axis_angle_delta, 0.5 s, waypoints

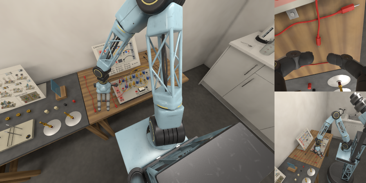R 504 228 79, 0 21 -98, -96 29 7, 24, tips 0 -25 158, 30 124 157, 0 23 160, -30 125 157. Base. Camera 4 173 789, 51 -24 -83, -43 -90 0

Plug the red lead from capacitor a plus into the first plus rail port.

position: 0.1 0.0 0.0; rotation: 0.29 0.41 0.87 0.3; gripper: 2.3; thumb: 0.0 0.1 0.0; index: 0.0 0.0 0.0; middle: 0.0 -0.2 0.0; ring: 0.0 0.0 0.0
base: 0.0 0.0 0.0
